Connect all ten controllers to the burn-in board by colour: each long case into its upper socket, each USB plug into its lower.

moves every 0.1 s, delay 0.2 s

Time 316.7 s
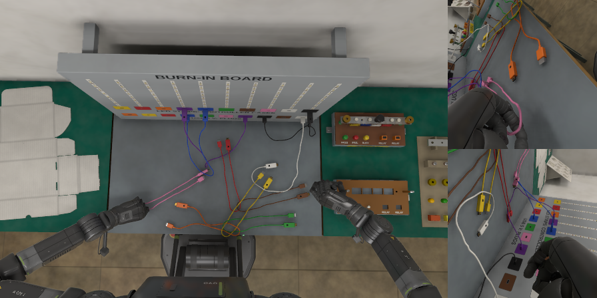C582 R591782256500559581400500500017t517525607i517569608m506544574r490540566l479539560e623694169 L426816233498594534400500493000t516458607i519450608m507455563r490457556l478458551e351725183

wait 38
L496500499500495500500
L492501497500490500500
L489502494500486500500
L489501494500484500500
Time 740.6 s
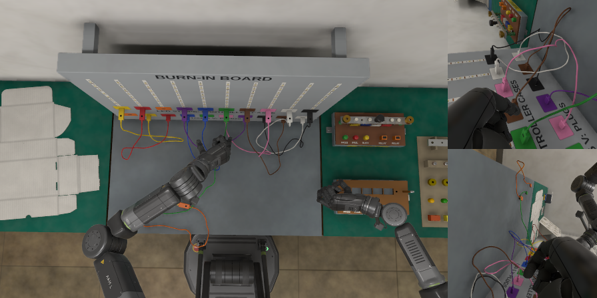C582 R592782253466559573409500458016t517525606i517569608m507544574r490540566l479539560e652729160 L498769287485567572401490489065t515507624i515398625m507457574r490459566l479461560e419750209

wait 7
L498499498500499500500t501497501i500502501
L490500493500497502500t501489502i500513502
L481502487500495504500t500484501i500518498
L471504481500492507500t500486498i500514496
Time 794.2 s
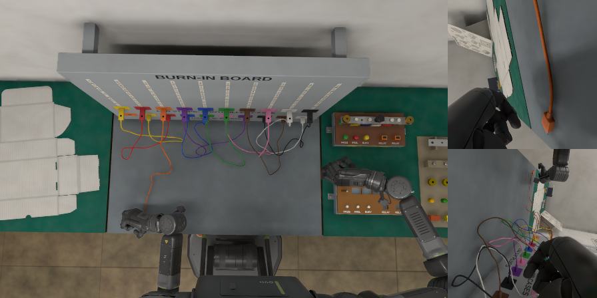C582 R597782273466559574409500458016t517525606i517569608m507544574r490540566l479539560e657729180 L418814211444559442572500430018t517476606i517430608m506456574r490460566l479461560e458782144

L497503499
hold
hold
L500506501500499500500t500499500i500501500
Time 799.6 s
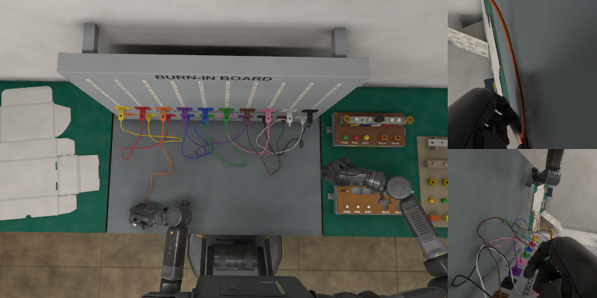C582 R597782273466559574409500458016t517525606i517569608m507544574r490540566l479539560e657729180 L423822216445559441573500432004t517467606i518440607m506456564r491459558l479460552e460785150

L499480500500502499500t502485492i503516491m500499499l500499499e493498496
L498476501500505497500t501489495i502512494m500499499r500499499l500499499
L497474503499510494500t501493497i500508496
L497473506499514492500t501493496r500499499
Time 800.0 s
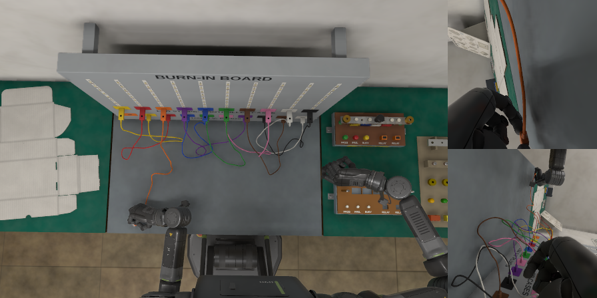C582 R597782273466559574409500458016t517525606i517569608m507544574r490540566l479539560e657729180 L423817216444560442572500430004t517467606i520441608m506455563r490458557l478459551e460785150

L496474510499517491500
L495477514498519490500
L494481517497519490500
L493485519497519490500t501491495i501510494
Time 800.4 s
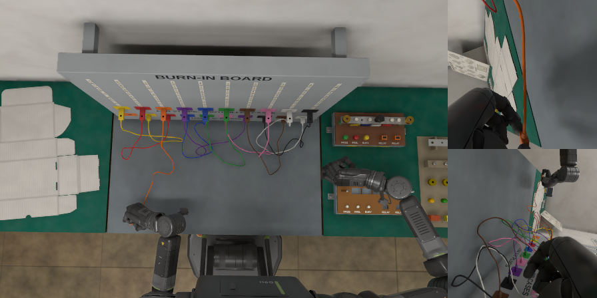C582 R597782273466559574409500458016t517525606i517569608m507544574r490540566l479539560e657729180 L422807219441565453557492418004t517467606i519441608m506455563r490457556l478458551e454782146

L492488520497519491500t502489494i502512493
L492491520497519491500t502487493i503513492
L493493520496520492500t501485492i503515491e470492506
L493495520496520493500t502484491i501516490e469490507
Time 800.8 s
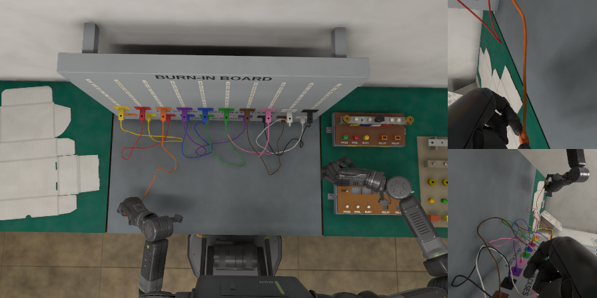C582 R597782273466559574409500458016t517525606i517569608m507544574r490540566l479539560e657729180 L419801227439571466532482407004t518467606i519441608m506455563r490457556l478458551e445781147

L492496520496520494500t502483490i499517489
L492496521496520495500t503483490
L492496520496521496500
L493497520496521496500
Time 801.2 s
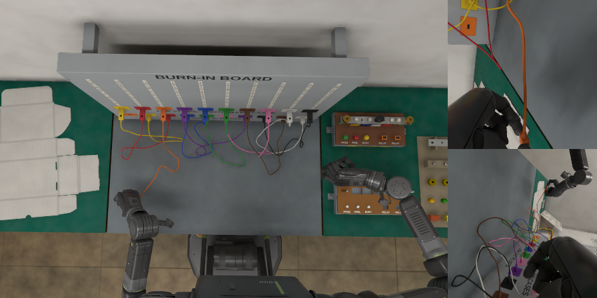C582 R597782273466559574409500458016t517525606i517569608m507544574r490540566l479539560e657729180 L416799236437575480500474403004t518467607i518441608m506455563r490457556l478458551e430776150

L493497519497521497500
L493496520498521498500
L493496519499521499500
L493496519499521499500
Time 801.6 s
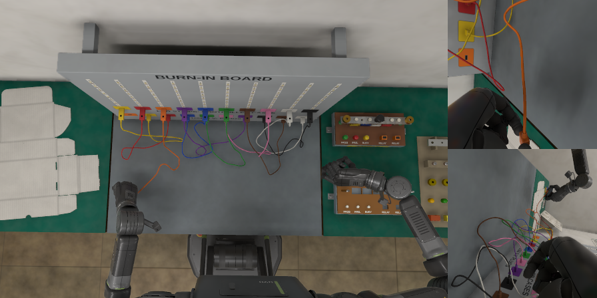C582 R597782273466559574409500458016t517525606i517569608m507544574r490540566l479539560e657729180 L414798243437577493475471408004t518467607i518441608m506455563r490457556l478458551e422772152

L493497519500521500500
L493496520502522500500
L493497520504522500500
L493497520504521500500
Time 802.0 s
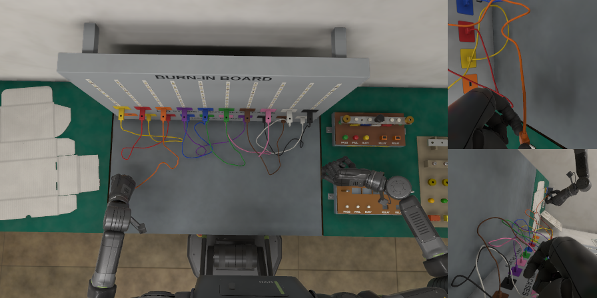C582 R597782273466559574409500458016t517525606i517569608m507544574r490540566l479539560e657729180 L411797251437577510450470419004t518467607i518441608m506455563r490457556l478458551e412765154

L494497520505520500500
L494497520506521500500e485482503
L495498520507521499500
L495499521508520498500
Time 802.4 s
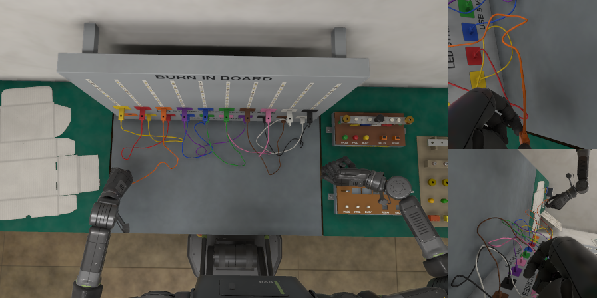C582 R597782273466559574409500458016t517525606i517569608m507544574r490540566l479539560e657729180 L409796259443576532429474435004t518467607i518441608m506455563r490457556l478458551e405757155

L496500521508520498500t501484491i503516490
L496501521508520498500t500489494i502512493m500500499
L497501522509520497500t499493496i501508495e489487514
L497501524509519496500t500493496e497500517
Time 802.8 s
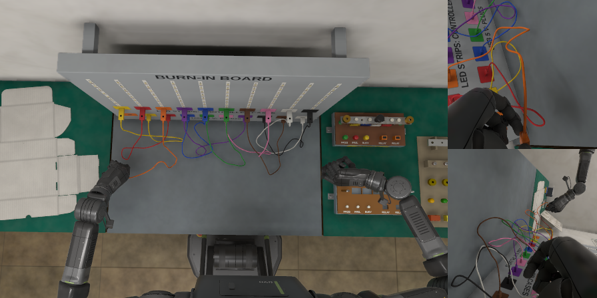C582 R597782273466559574409500458016t517525606i517569608m507544574r490540566l479539560e657729180 L408795268456572554413481454004t518467607i519441608m506455563r490457556l478458551e399749157

L498502524509519495500
L500503525509519494500
L502505527509519494500m500500501
L503505528508518494500
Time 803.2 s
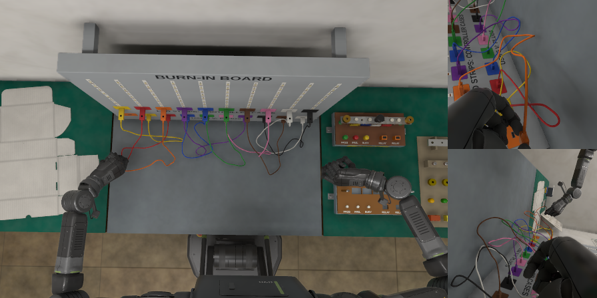C582 R597782273466559574409500458016t517525606i517569608m507544574r490540566l479539560e657729180 L407796278476567571403491476004t518467606i518441608m506455562r490457556l478458551e396748164

L503506528507515495500
L504506527505511496500
L507507530503506498500
L509508534
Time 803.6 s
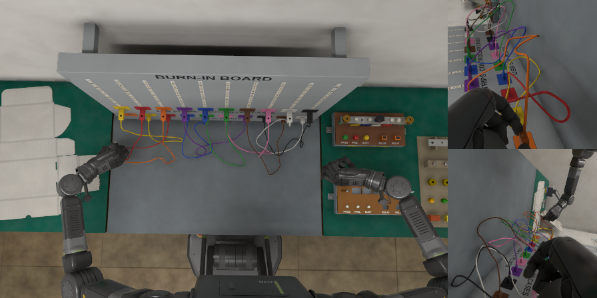C582 R597782273466559574409500458016t517525606i517569608m507544574r490540566l479539560e657729180 L409798289498560580400500498005t518467606i518441608m506455563r490457556l478458551e402757177

L511509533
L513508529t500492496i502510495
L513507524t500490495i502511494
L512504520500500500500t500493496i502509495
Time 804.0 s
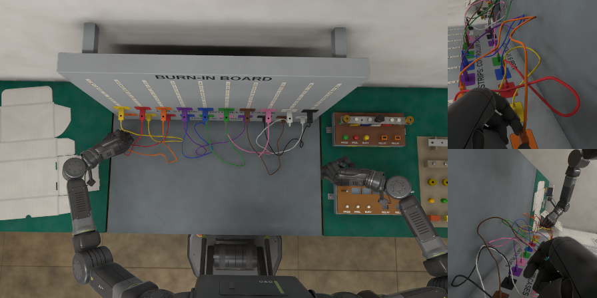C582 R597782273466559574409500458016t517525606i517569608m507544574r490540566l479539560e657729180 L412801301502558581400501502005t518467606i518441608m506455563r490457556l478458551e408761191

L510502515t501491496i502510495
L509501511
hold
L502500502
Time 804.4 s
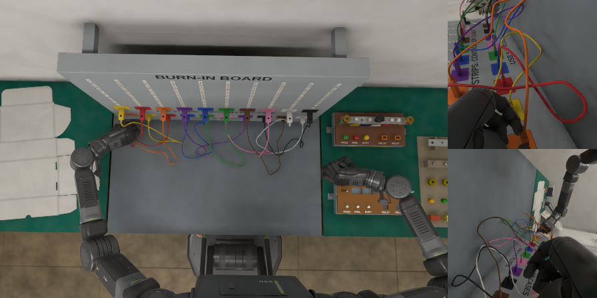C582 R597782273466559574409500458016t517525606i517569608m507544574r490540566l479539560e657729180 L417803309502558581400501502005t517467607i518441608m506455563r490457556l478458551e412762200

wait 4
L501499499
hold
hold
hold
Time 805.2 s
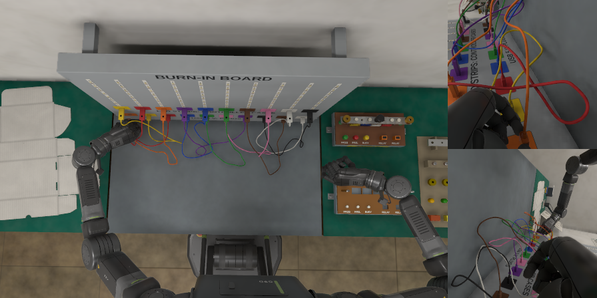C582 R597782273466559574409500458016t517525606i517569608m507544574r490540566l479539560e657729180 L418803310502558581400502502005t518467607i518441608m506455563r490457556l478458551e413762201

L501499503499500500500
L501499507498501499500
L501499508498502498500
L501499508
